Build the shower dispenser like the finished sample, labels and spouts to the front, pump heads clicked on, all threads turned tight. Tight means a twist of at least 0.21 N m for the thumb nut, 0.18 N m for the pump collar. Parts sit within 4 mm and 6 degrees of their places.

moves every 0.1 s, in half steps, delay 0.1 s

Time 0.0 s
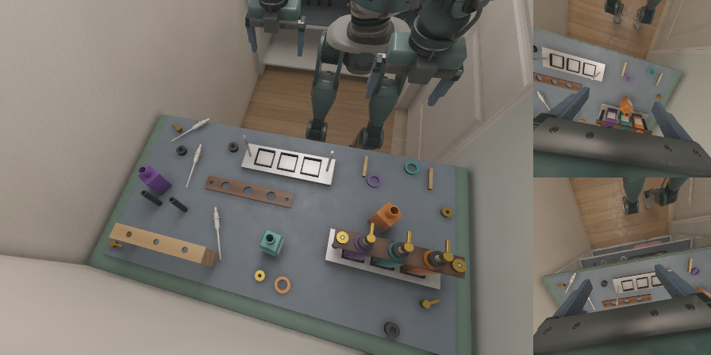C566 R495625396499600500598501478110e451563457 L558611342500600500598500479110e628563370

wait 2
R496500500500502500500
R492498501498506500500
R488498503498510498500
R484498505498512498500e496506520
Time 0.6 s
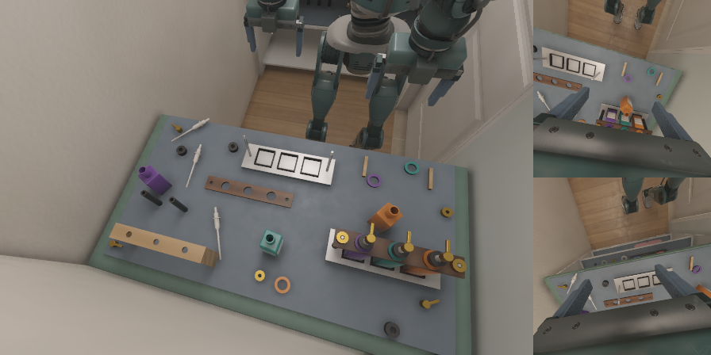C566 R494624396500600499597500474110e450564458 L558611342500600500598500479110e628563370

R480498504496516498500e496506526
R478498504496520496500e494512530
R473498506496522494500e492520531
R471500508496524494500e489524533
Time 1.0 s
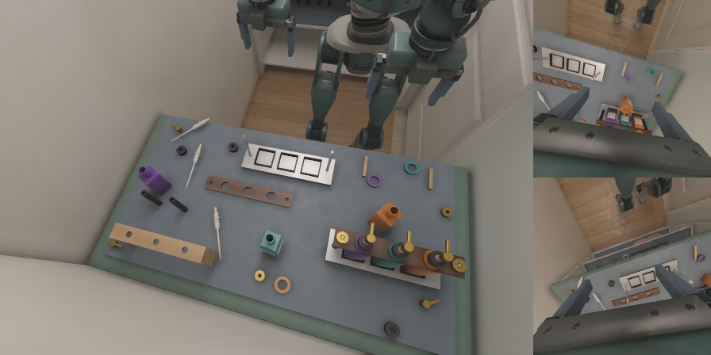C566 R489624397503600496592496460110e449567465 L558611342500600500598500479110e628563370

R471502510497526492500e487530535
R475504510497528490500e487534535
R477508508497528488500e489538533
R479510506497528486500e490542531
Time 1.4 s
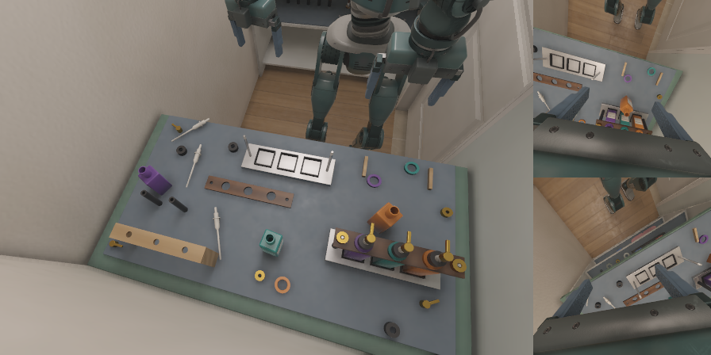C566 R483625399510599492581487442110e446575472 L558611342500600500598500479110e628563370

R486512505497528484500e488550525
R492516503499526484500e487556519
R498520500499524482500e489556511
R504520496501522482500e488562505
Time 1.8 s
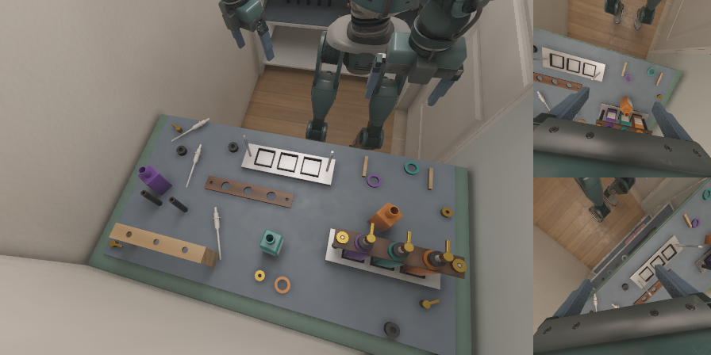C566 R480628400521597487565477427110e444587477 L558611342500600500598500479110e628563370

R513520493502520480500e490560495
R521520488504516480500e491558483
R529518482503512482500e492562475
R536518481505510484500e493556463 Le498498500
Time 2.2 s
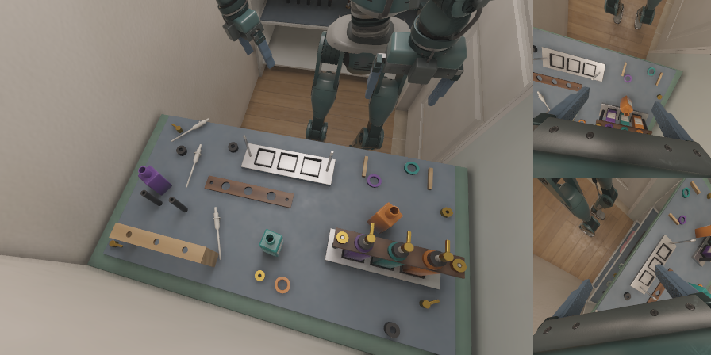C566 R485633397533593486550469419110e442600473 L558611342500600500598500479110e628563370

R544516479507506487500e493550455
R550512474507502488500e496542442
R552510474507500490500e501532438
R554506476508498495500e501520438
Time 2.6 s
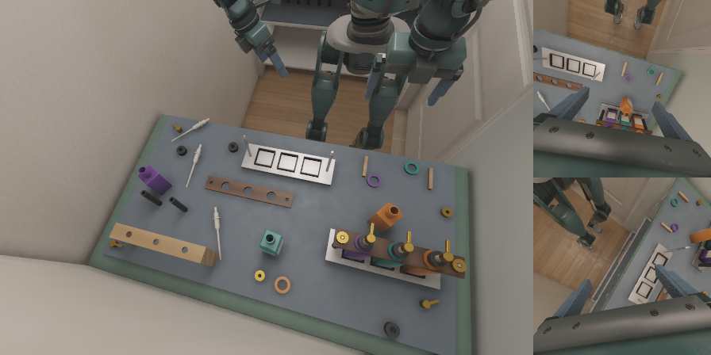C566 R495636392541590489545469416110e441610462 L558611342500600500598500479110e628563370

R554504478508498499500e505510430
R552502480508496503500e507502430
R550500482508496507500e509494431
R545498483505496510500e511482435
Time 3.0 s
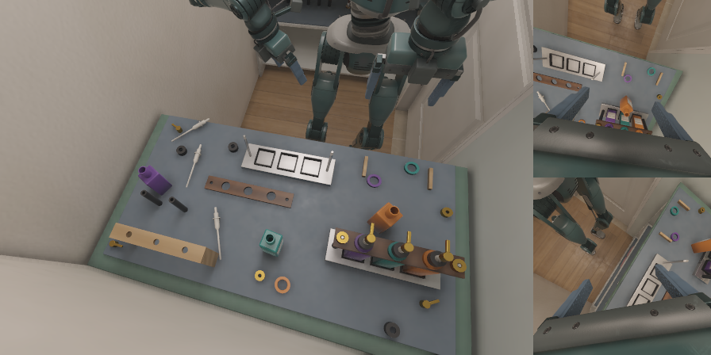C566 R507636388540592496548476416110e443611446 L558611342500600500598500479110e628563370

R541498487505496514500e515476435
R535498489505496516500e515472441
R529500490503496516500e516464449
R523498492503498518500e516462451
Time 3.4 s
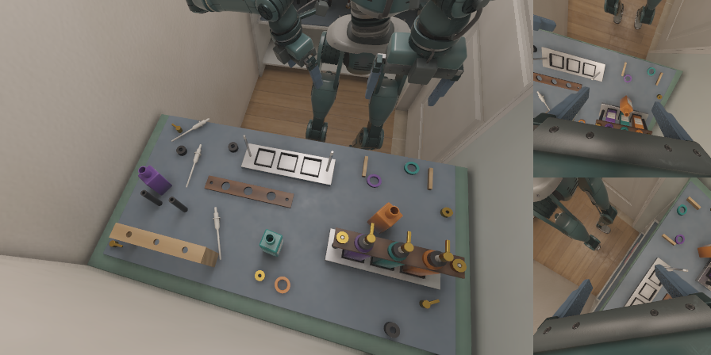C566 R515636385529596501553485416110e446604433 L558611342500600500598500479110e628563370

R519498493502500520500e517460459
R513500493500500520500e519460463
R508498495499502518500e518462471
R504496494499502518500e516462477
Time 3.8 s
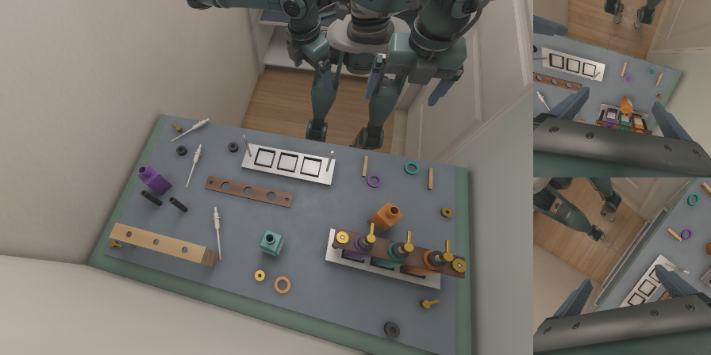C566 R518636383514599501554493416110e450595425 L558611342500600500598500479110e628563370

R502498496499502516500
R502498496499502514500e513474483
R500498496499502512500
R498498498499502510500e509476493
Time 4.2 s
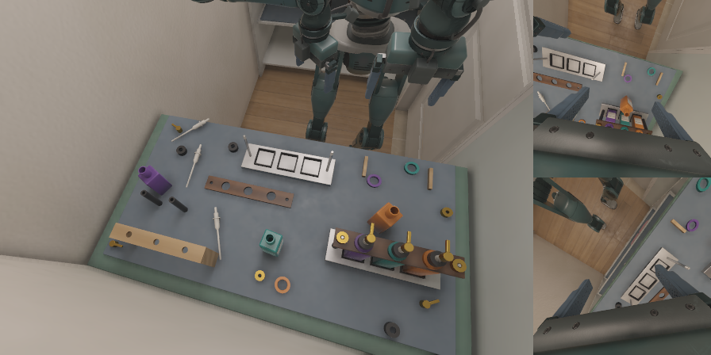C566 R519635382503600500553499415110e453589421 L558611342500600500598500479110e628563370

R498500498500500506500
hold
R500500500500500502500
hold
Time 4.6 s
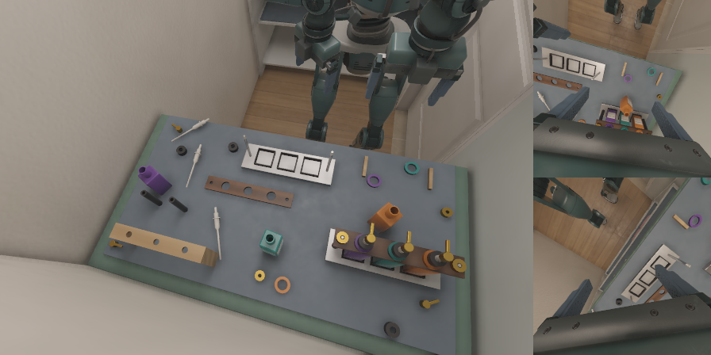C566 R518635382500600500553500415110e454587420 L558611342500600500598500479110e628563370

hold
hold
R500510500e500508502 L500510500e500512500
R500524500e500524502 L500524500e500526500
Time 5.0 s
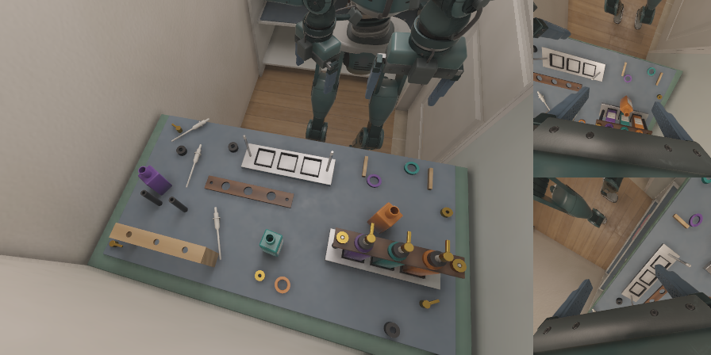C566 R519636382500600500553500415110e454588420 L558612342500600499598500479110e628564370

R500532500e498534502 L500534500e500534500
R500530500e498532502 L500530500e500532500
R500518500e498518502 L500518500
hold
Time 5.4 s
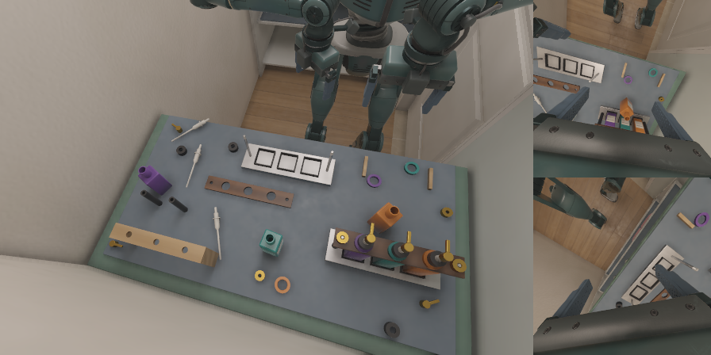C566 R518642382500600500553500415110e454594420 L558618342500600500598500479110e628570370

hold
hold
hold
L491514487
L482528473
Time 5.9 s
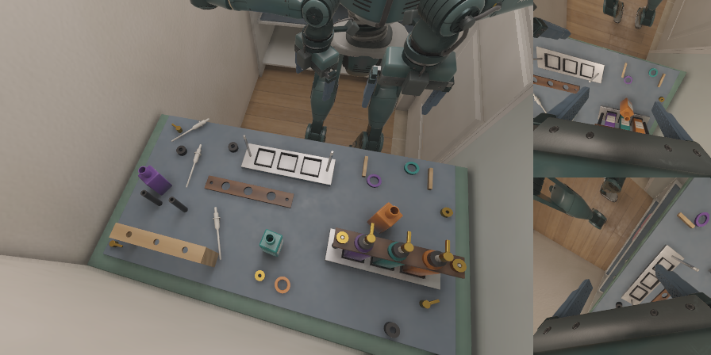C566 R519642382500600500553500415110e454594420 L558618342500600499598500479110e627571369

L473542458
L470548452
L468552449
L468550449
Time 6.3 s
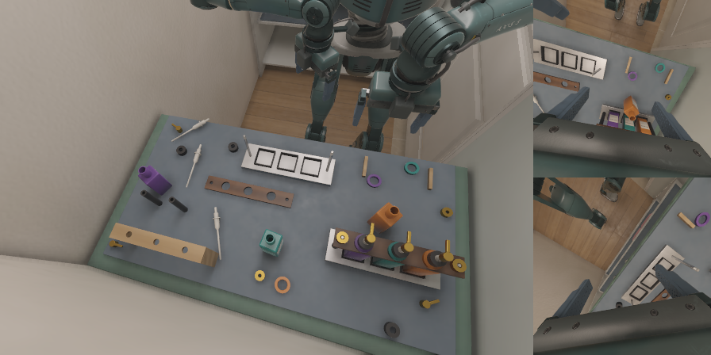C566 R519642382500600500553500415110e454594420 L552628333500600500598500479110e617579367

L473540458
L482528471
L491514485
R500500500
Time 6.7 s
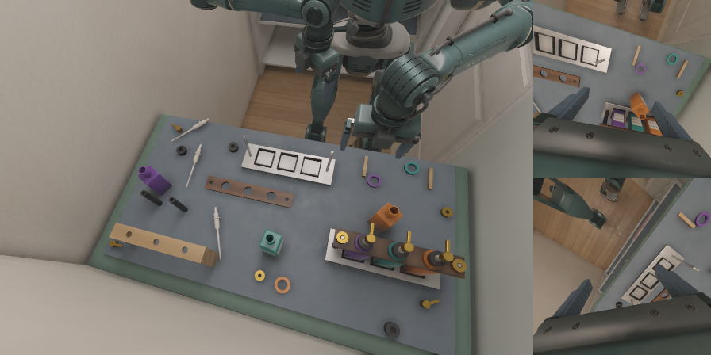C566 R518642382500600500553500415110e454594420 L547636325500600500598500479110e609585366

hold
hold
B500499501
L500500500 B501496504
B503491507
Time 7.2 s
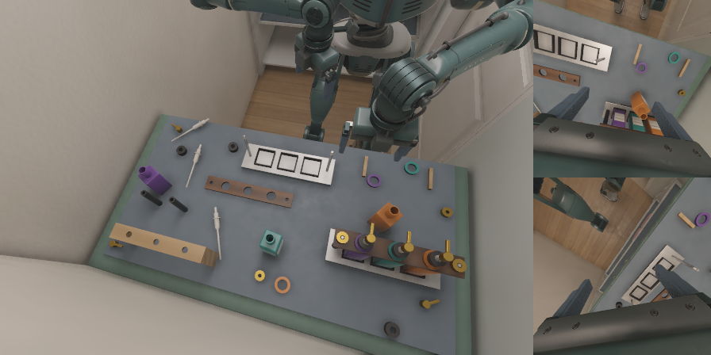C566 R518642382500600500553500415110e454594419 L547636324500600500598500479110e609585366

B504486511
B505482515
B506478519
B507475522
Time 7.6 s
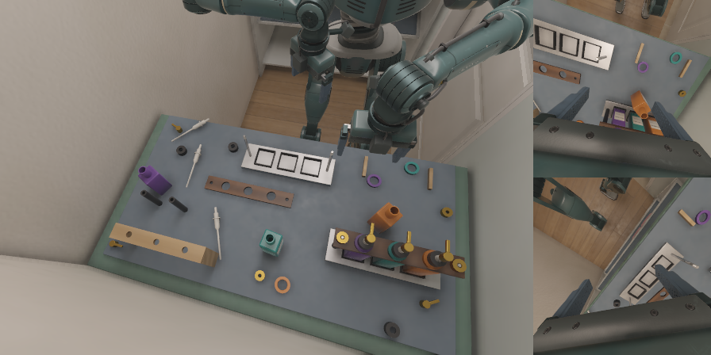C566 R515642379500600500556500417110e448594413 L546636323500600500599500483110e605585367

B508472525
B509469527
B510467529
B511465530
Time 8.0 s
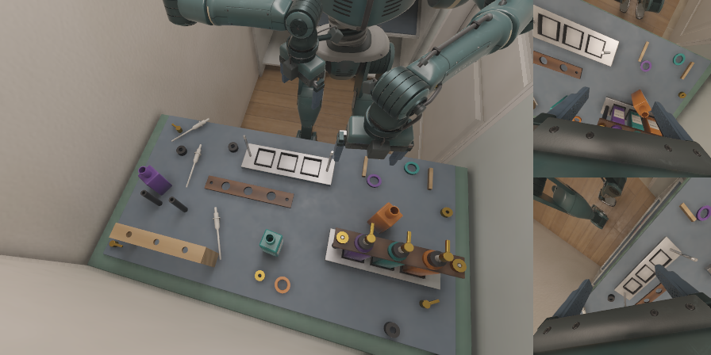C566 R508642374500600500563500422110e438594402 L543636320500600500600500491110e599585369

B511464531
B511463532
B511464532
B511464531
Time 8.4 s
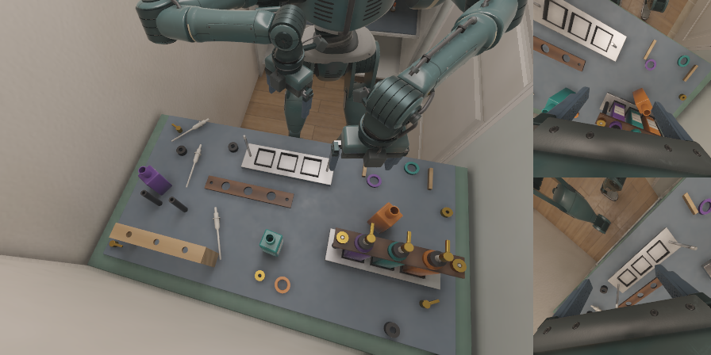C566 R500642366500600500570500429110e428594387 L540636316500600500600500501110e591585370

B510466529
B509468528
B509471526
B508473523
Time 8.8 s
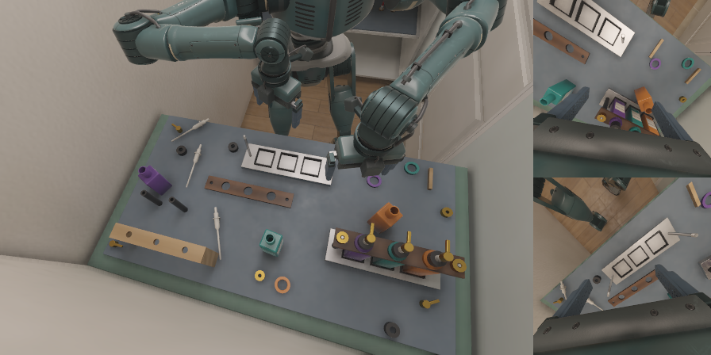C566 R493642358500600500576500435110e420594373 L538636311500600500600500510110e584585370

B507476520
B505480517
B504485514
B503489510
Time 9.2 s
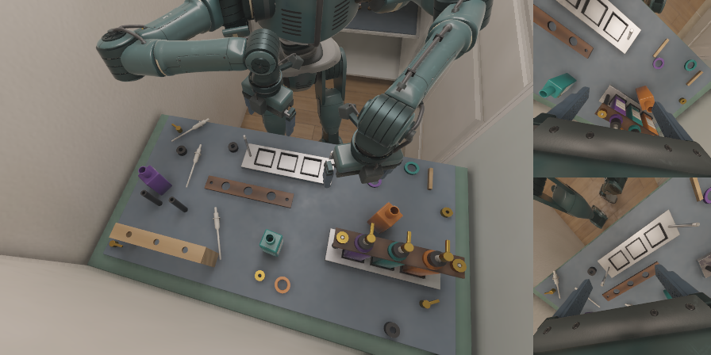C566 R489642352500600500580500440110e416594364 L537636309500600500599500516110e580585370

B502493506
hold
hold
hold
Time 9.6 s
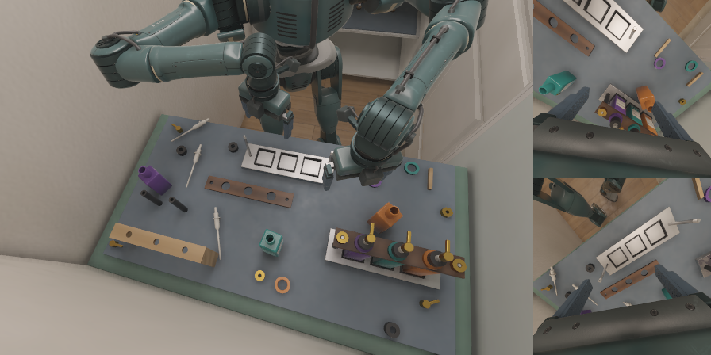C566 R488642351500600500581500441110e415594362 L537636308500600500599500517110e579585370

hold
hold
hold
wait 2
R502506474 L523508494494500500460
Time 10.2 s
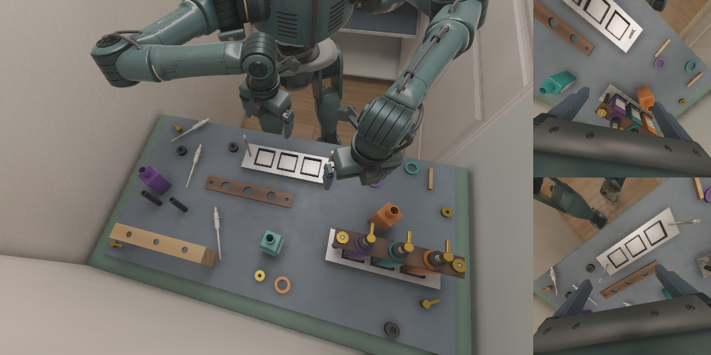C566 R489642351500600500581500441110e415594362 L537636308500600500599500517110e579585370

R502512446 L549518486488500497460
R504518416 L578530478482500497460
R506522394 L594538471476502496460
R507524384 L596546471474502496460e583506522
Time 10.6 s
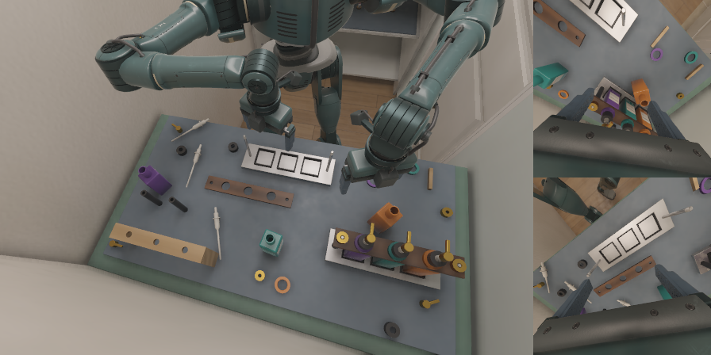C566 R489645337500600500581501441110e419597358 L550641304502599489599499517085e593586372

R505524380498500498500 L584554474476502496464e569512521
R505524380 L550552482486500499500e539518511
R505522388 L517544491494500500500
R503518412 L502526496
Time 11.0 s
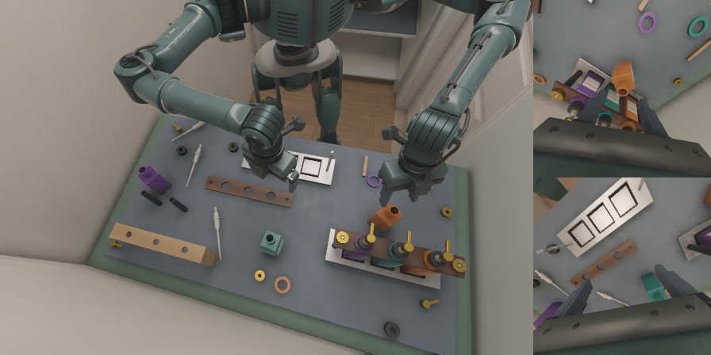C566 R490651311500600500581500441110e430600353 L564652300504597475599500516049e603589375

R502512442
R502506470
hold
hold
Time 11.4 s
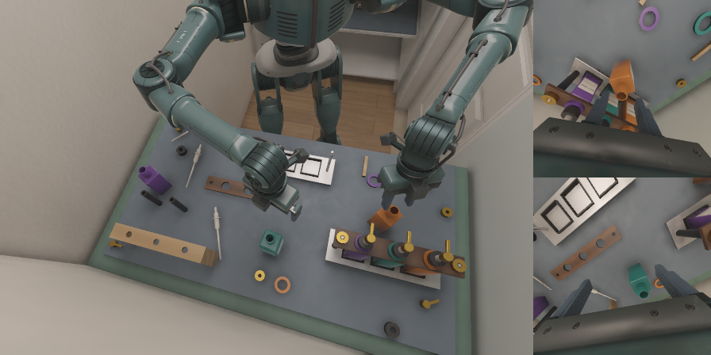C566 R491653300500600500581500441110e436601351 L564654299504597474599500516044e603590375

hold
hold
hold
R502498500
hold
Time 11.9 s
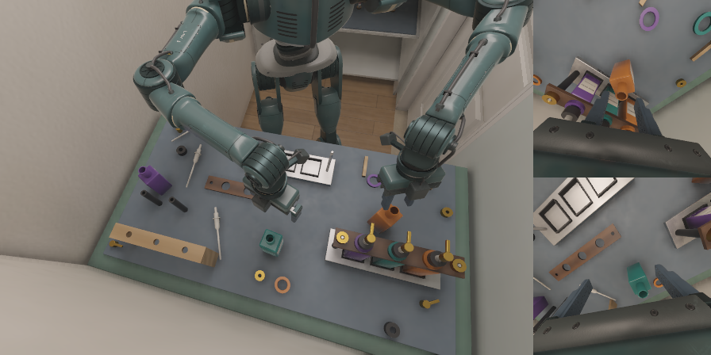C566 R491653300500600500581500441110e435601351 L564654299504597474599500516044e603590375

hold
hold
L500516496
L501530490
L501540488
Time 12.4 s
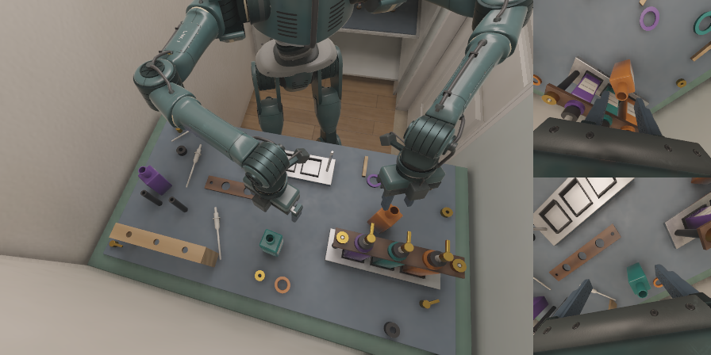C566 R491653300500600500581500441110e436601351 L564656299504597474599500516044e602592374

L503540488
L503532492
L500522494
L500512496498498500500
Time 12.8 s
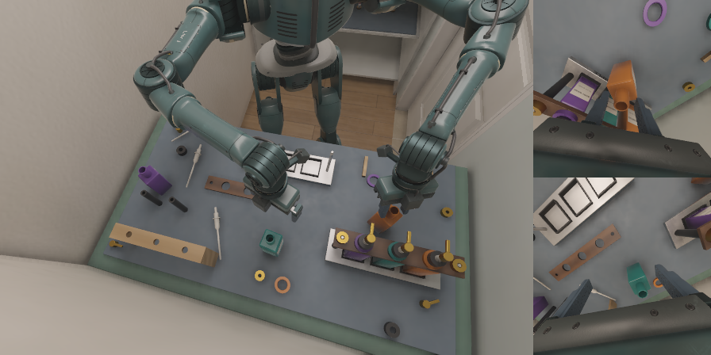C566 R491653300500600500581500441110e436601351 L565664297505597475599500516044e601596372

L500504500
L500500502500500500500
L500500500500500500475
hold
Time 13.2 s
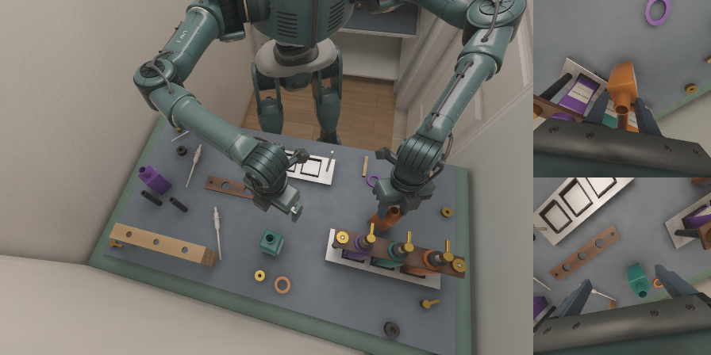C566 R491653300500600500581500441110e436601351 L565665296505596474599500517044e601596372

L500500500
hold
hold
hold
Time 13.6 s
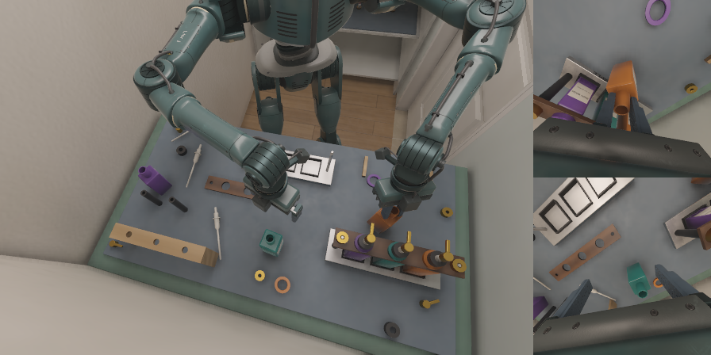C566 R491653300500600500581500441110e436601351 L565665296505596474599500517024e601596372

hold
L500500500500500500493
L500500500500500500504
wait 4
L500476500
L498450502500498500500e498470506
L489424509500492500500e495454510
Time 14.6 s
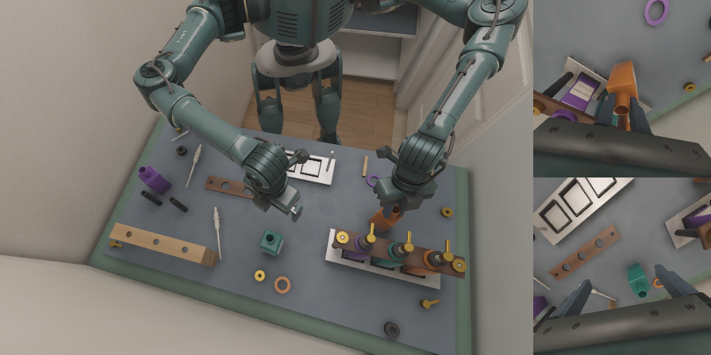C566 R491653300500600500581500441110e436601351 L565660296505596474598500517024e601593373

L478410522500486500500e493446512
L461414539500482500500
L446428554502480500500
L433438565502480500500
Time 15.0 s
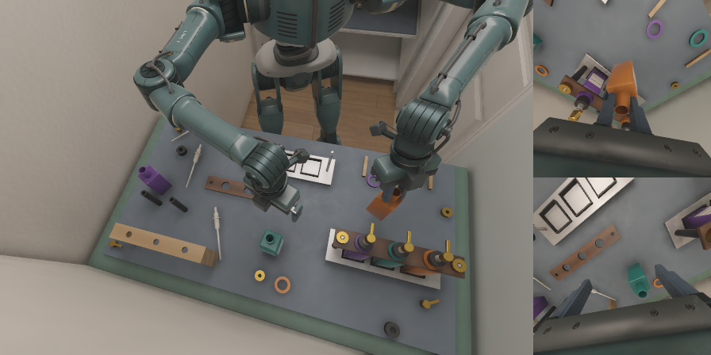C566 R491653300500600500581500441110e436601351 L556641305508596475595500530024e599581376

L431448569500480500500
L429450569500480500500e469450514
L428452571500480500500e461450513
L428454571500480500500e459456513
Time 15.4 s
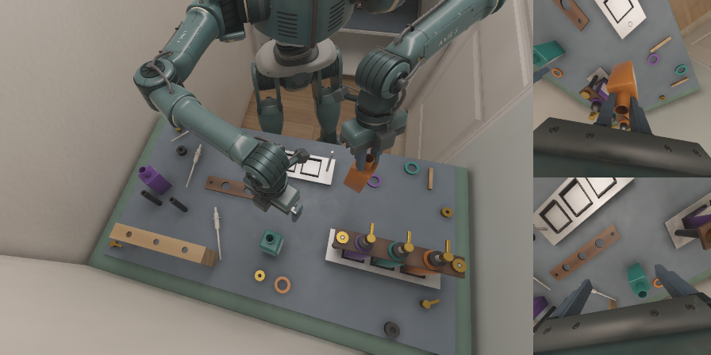C566 R491653300500600500581500441110e436601351 L540630320512596476590500544024e592571379

L426462573502478500500e453462512
L426486573502474500500
L428516571500472500500
L446556554500474500500
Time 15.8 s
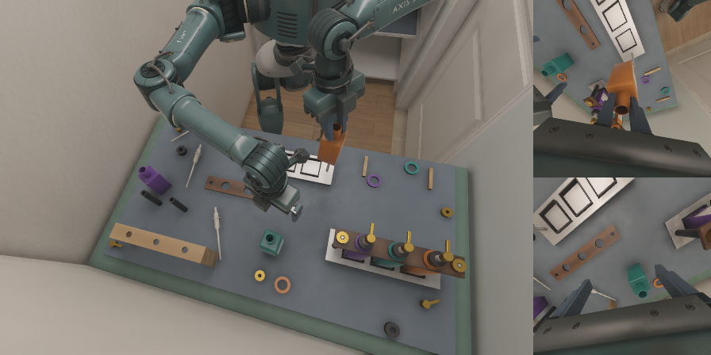C566 R491653300500600500581500441110e436601351 L524627336517596478580500560024e581565380

L465590535500478502500e463520483
L485604517500484502500e474530478
L496598506500488500500e482536477
L500578502500492500500e485532481
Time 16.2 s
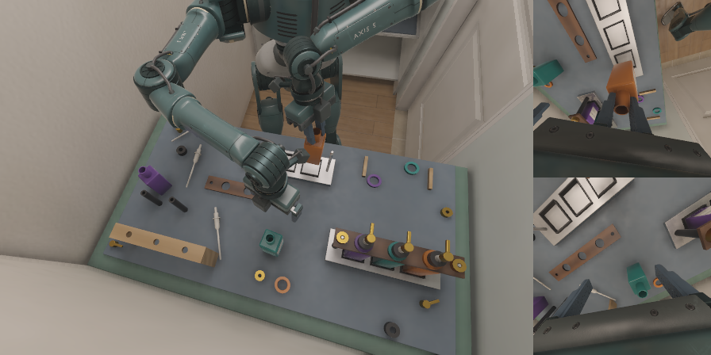C566 R491653300500600500581500441110e436601351 L519648341519596481571500571024e575571376

L500552500500496500500
L500524500
hold
hold
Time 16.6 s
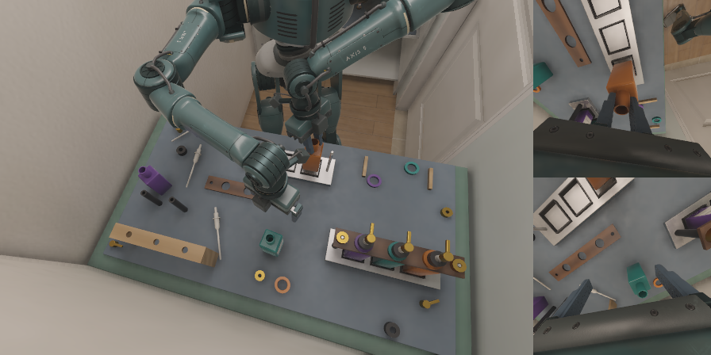C566 R491653300500600500581500441110e436601351 L519655341520596481569500572024e573574374

hold
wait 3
L500508498
L500516498500498500500
L500520498
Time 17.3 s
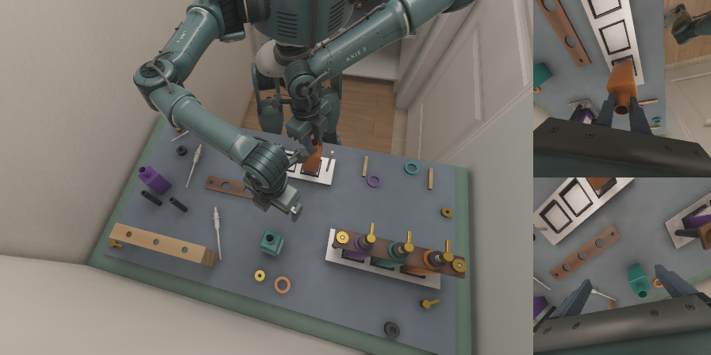C566 R491653300500600500581500441110e436601351 L519657340520596481569500572024e573575374

L500518498
L500516500
L500514500
L500508500
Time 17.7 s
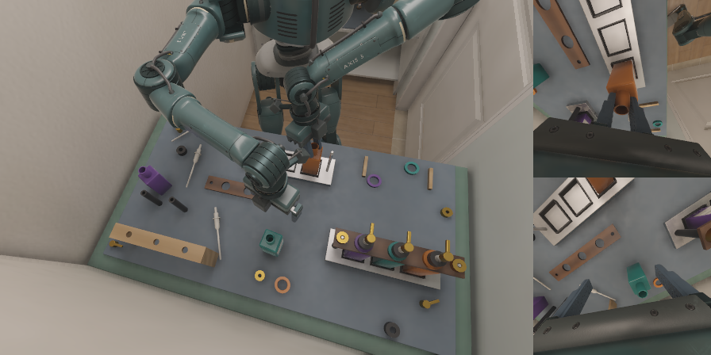C566 R491653300500600500581500441110e436601351 L519660340520596481569500573024e573577373

hold
hold
L500502500500500500510
L500502500500500500508
hold
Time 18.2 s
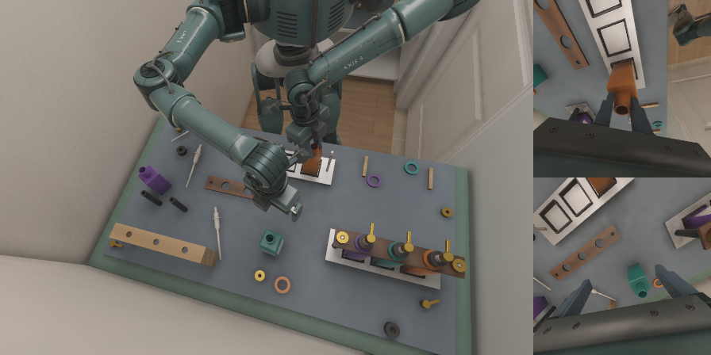C566 R491653300500600500581500441110e436601351 L519661340520596481569500573032e573577373

hold
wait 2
R496502478500510500460 L500476500
R491504455500520500460 L502454498
R489508437500528500460 L517442491504500504500e531474514
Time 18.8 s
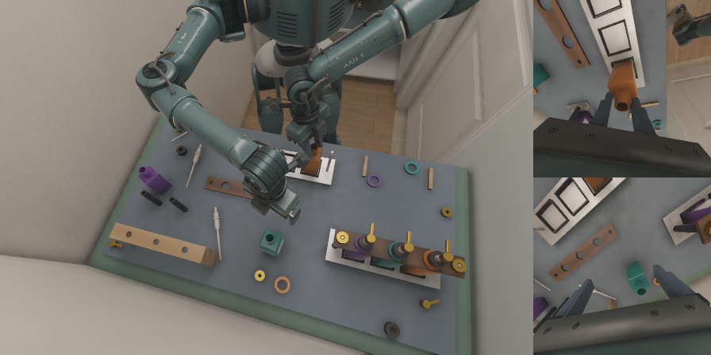C566 R490653295500600500576500435095e439601350 L519656340520596481569500573032e574575374

R485508429498532500460 L533444483509500511500e551482512
R489508439498528500460 L563470467513500513500e574506506
R492506453500520500468 L588502455517500515500e588528503
R496504474500512500500 L598516451517500517500
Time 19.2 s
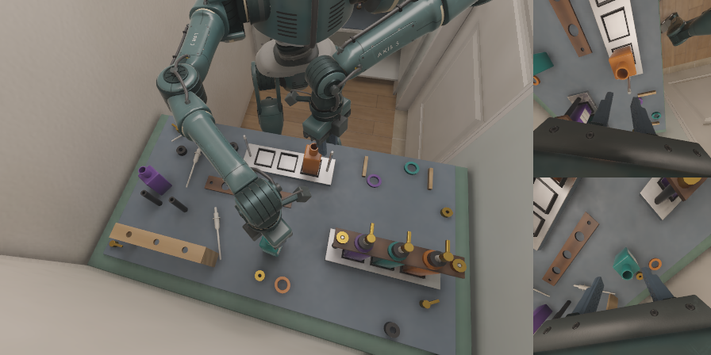C566 R487655282500600500561500421059e450603347 L532649333510599491569500572032e589575375

L592516453515500515500
L569512463511500511500
L544508477508500507500
L523504488
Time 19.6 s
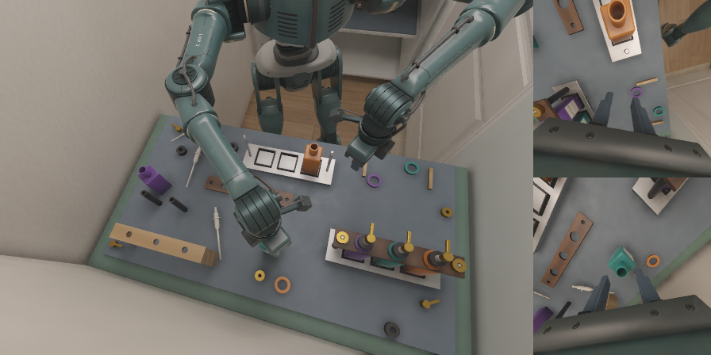C566 R487655281500600500560500420045e451603347 L548652326501600500569500572032e601583376

hold
hold
hold
R498516500 L500500500
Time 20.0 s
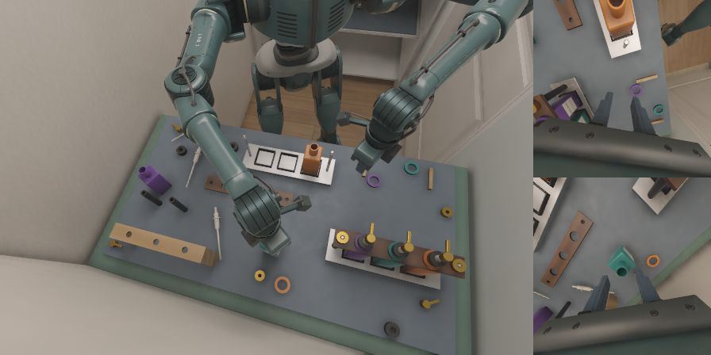C566 R487655281500600500560500420045e451603347 L549652325501600500569500572032e601583376

R498534500500502500500
R498544500
R500544500
R500536500
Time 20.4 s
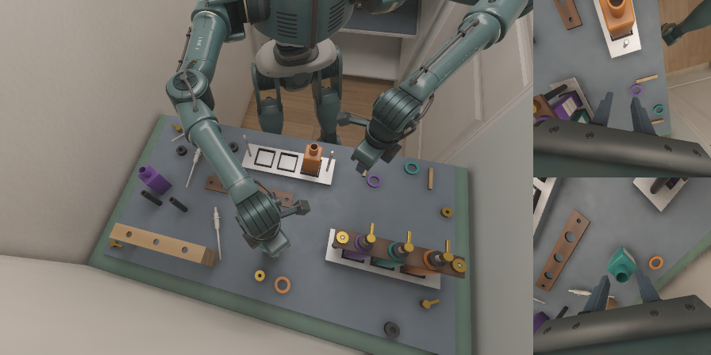C566 R487664281500600500559500419045e450607347 L549652325501600500569500572032e601583376

R500526500
R500512500
hold
R500500500500500500474
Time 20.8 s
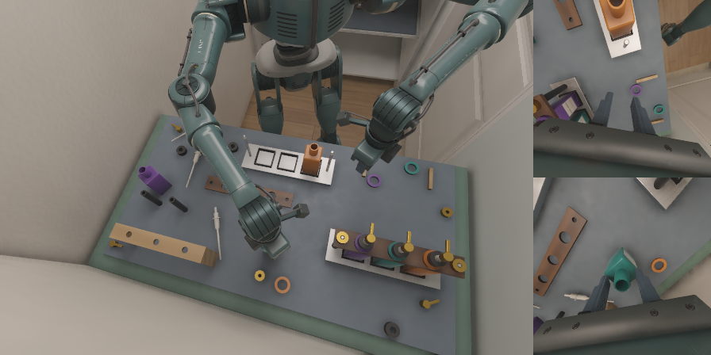C566 R487667281500600500559500419045e450609347 L549652325501600500569500572032e601583376

hold
hold
hold
hold
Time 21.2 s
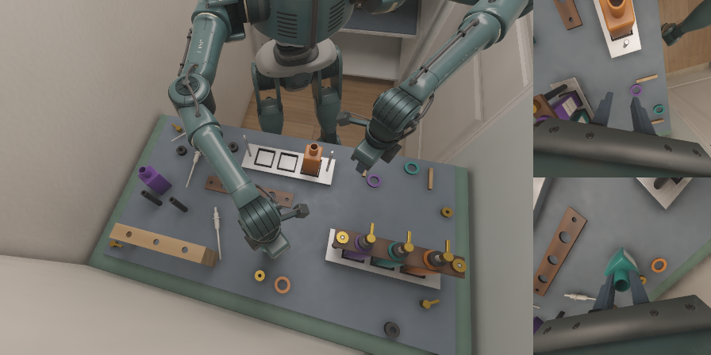C566 R487667281500600500559500419025e450609347 L549652325501600500569500572032e601583376

hold
R502500500500500500493
R502500500500500500504
R500500500
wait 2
